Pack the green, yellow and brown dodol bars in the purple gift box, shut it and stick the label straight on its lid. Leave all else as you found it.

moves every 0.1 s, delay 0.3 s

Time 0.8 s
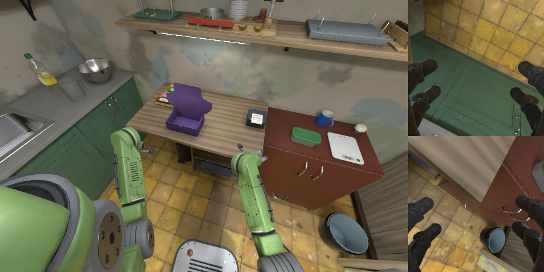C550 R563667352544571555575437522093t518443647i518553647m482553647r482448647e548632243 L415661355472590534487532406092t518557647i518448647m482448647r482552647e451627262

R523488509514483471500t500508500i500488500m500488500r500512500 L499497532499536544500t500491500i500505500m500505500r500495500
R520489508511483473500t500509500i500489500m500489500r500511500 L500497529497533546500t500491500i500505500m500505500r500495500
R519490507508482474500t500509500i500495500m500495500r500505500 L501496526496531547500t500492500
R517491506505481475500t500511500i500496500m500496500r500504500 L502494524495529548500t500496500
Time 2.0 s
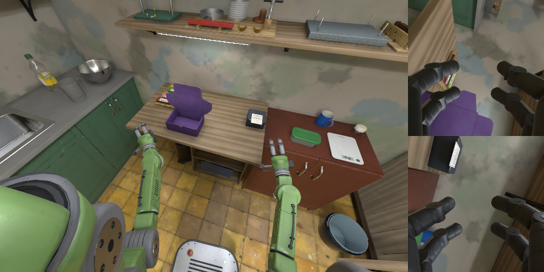C550 R589653365509504600460409507043t518468647i518528646m482528646r482472646e550642233 L418655392461511591480402503046t518533646i518470646m482470646r482530646e453638259

R521491490476486475500 L516495495494519552500r500501500
R523490488471489473500 L516494492494519552500
R526489483466493473500 L516494490495519552500
R530486479463498473500e517469529 L515494488497519551500e500503498
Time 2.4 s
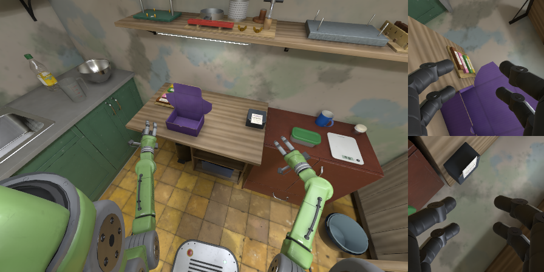C550 R597650363489529595428432513044t518470647i518529647m482529647r482470647e555638241 L425653393485501599557418510053t518535647i518466647m482466647r482534647e453642257

R530483476464504475500e509480518 L515493486498520552500e500500498
R526481476470509480500 L515492485499520552500
R518485483480508487500 L515491484500521551500
R507493493491503494500e501486508 L514490484501522550500e499500502
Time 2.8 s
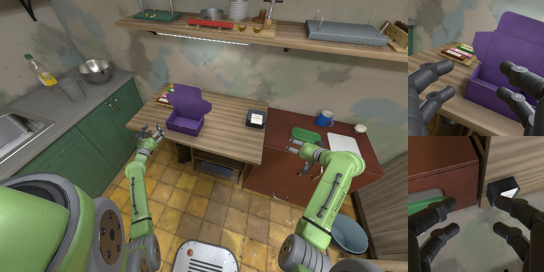C550 R609646354504573569408476530043t518470647i518529647m482529647r482470647e563628251 L433651389511507599598483490053t518535647i518466647m482466647r482535647e453645255

L512491483501524550500
L510492482501525550500
R498500500500500500500 L508492481501525550500
L507493481500525550500
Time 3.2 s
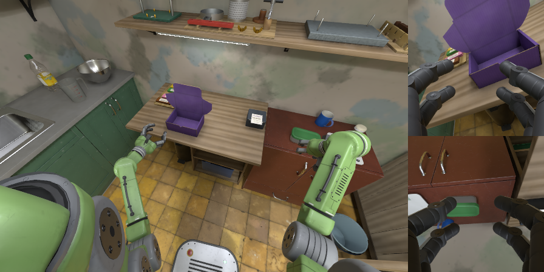C550 R617642348522585548409500541043t518470647i518529647m482529647r482470647e566622258 L440649382530524592574555462053t518535647i518466647m482466647r482535647e453644254

L506493480499527549500
L507492479499528548500
L507492479498530547500
L505492478497531546500
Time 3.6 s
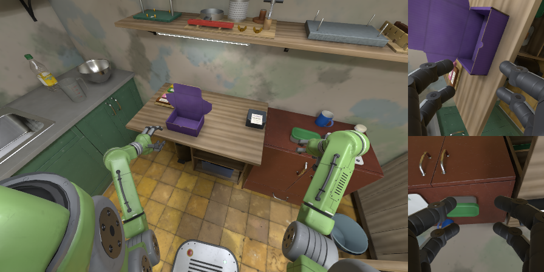C550 R616643348522585548409500541043t518470647i518529647m482529647r482470647e565621258 L443648373534550580500585447053t518535647i518466647m482466647r482535647e452643257

L503490477496531546500
L502489476495532545500
L502489477494529540500
L502490479495524532500
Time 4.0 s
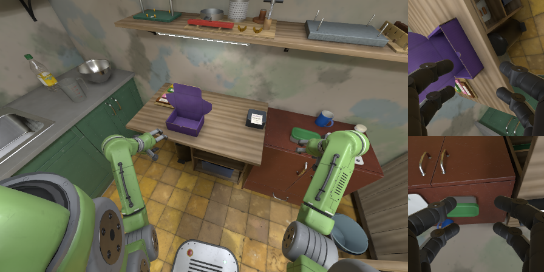C550 R616643348522585548409500541043t518470647i518529647m482529647r482470647e565621258 L444646364522573565426555463053t518535647i518466647m482466647r482535647e451641260

L501493485496516521500
L501496494498507509500
L501499499
hold
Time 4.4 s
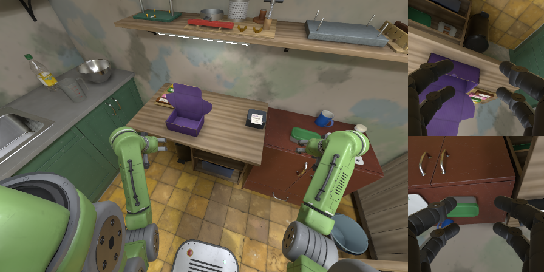C550 R616643348522585548409500541043t518470647i518529647m482529647r482470647e565621258 L443643354501584554400504496053t518535647i518466647m482466647r482535647e452640262

hold
hold
R500499498
R500498497 L501499498
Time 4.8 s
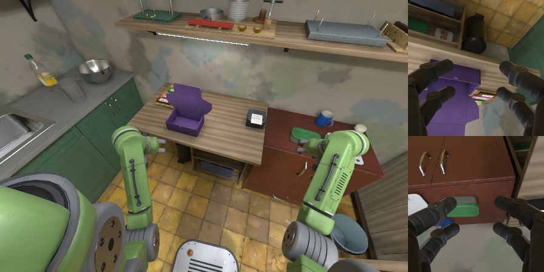C550 R616643348522585548409500541043t518470647i518529647m482529647r482470647e565621258 L443642353499585553400500499053t518535647i518466647m482466647r482535647e452639262

hold
L500499498
R499499499
hold
hold
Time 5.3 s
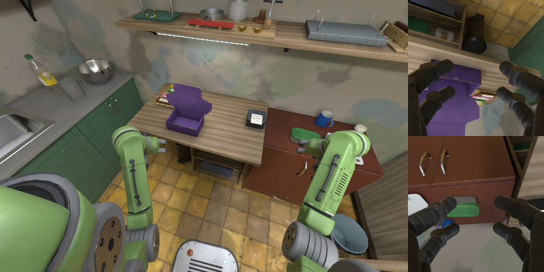C550 R616642348522585548409500541043t518470647i518529647m482529647r482470647e565621258 L444642353499585553400500499053t518535647i518466647m482466647r482535647e452639262

B501503499
B502508496
B504513494
B506518492
B508523489
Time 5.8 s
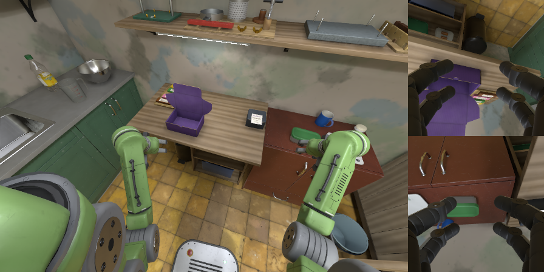C550 R616642348521585548409500541043t518470647i518529647m482529647r482470647e565621258 L443642353499585553400500499053t518535647i518466647m482466647r482535647e452639262

B509528487
B510533485
B511537483
B513541481
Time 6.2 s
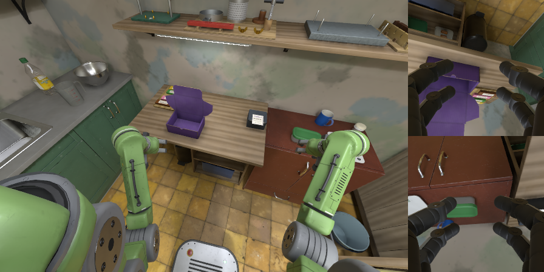C550 R616642348522585548409500541043t518470647i518529647m482529647r482470647e566621258 L443642353499585553400500499053t518535647i518466647m482466647r482535647e453639261

B515546479
B516550477
B517553475
B518555474
